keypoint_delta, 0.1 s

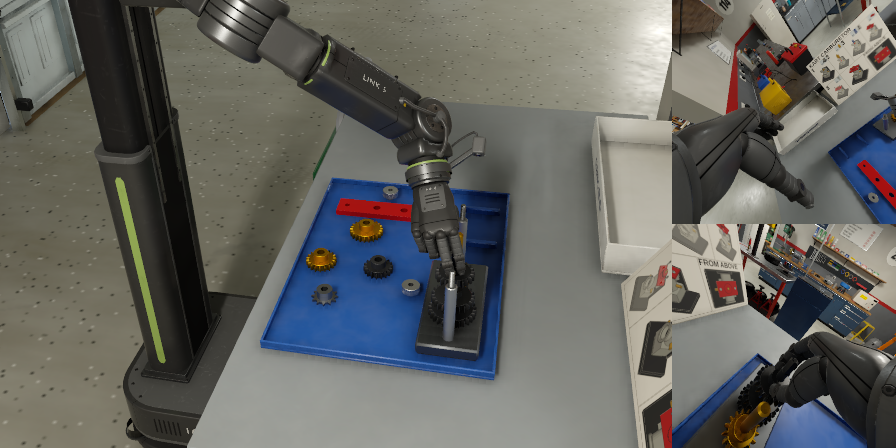R 143 676 850, 22 97 -13, -9 -11 -99, 17, tips 12 25 104, 20 54 105, 5 55 105, -9 36 47, -18 35 42. L 122 311 1202, 0 100 0, -98 0 22, 81, tips 13 10 103, 18 -89 104, 3 -90 105, -11 -90 102, -24 -88 86. Base. Camera 797, -2 58 82, 100 4 0

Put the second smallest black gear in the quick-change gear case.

R489519505520491477522493506t500513496i500495499m500492497r500500500l500500500 L500500500 B500500500
